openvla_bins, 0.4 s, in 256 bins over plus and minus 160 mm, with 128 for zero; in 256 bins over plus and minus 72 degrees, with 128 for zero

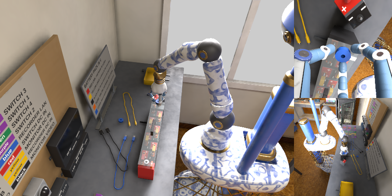R 66 18 1350, -1 74 67, 94 24 -24, 36, tips 0 -26 146, 23 13 146, -23 13 146. Base. Camera 1075, 2 -74 -67

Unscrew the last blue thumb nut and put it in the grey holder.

128 128 128 128 124 124 50 128 131 128 125 126 128 131 126 128 128 128 128
